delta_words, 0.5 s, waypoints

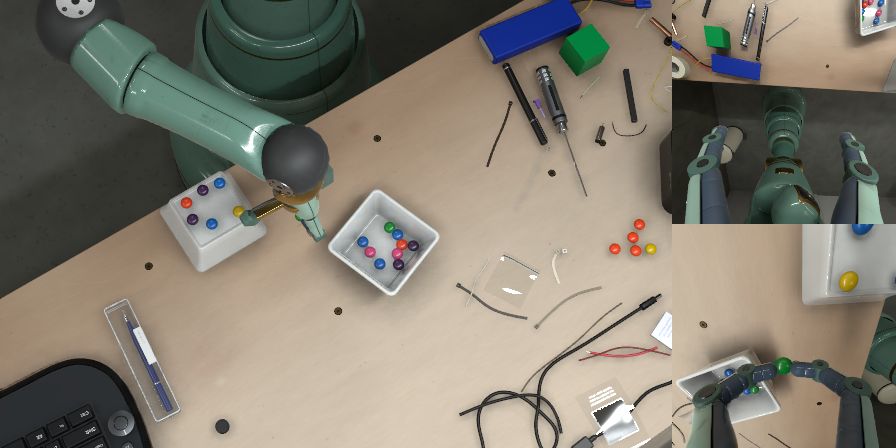R 0 1045 380, 4 100 3, -55 0 83, 9, tips 0 -10 84, 0 9 85. L 159 843 624, 0 100 0, -84 0 -54, 83, tips 0 50 96, 0 -49 97. Camera 1112, 4 94 33, 100 -4 0

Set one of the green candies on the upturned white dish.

R left 95 down 3 away 16 ccw 20 close 9t500501500i500497498 L right 0
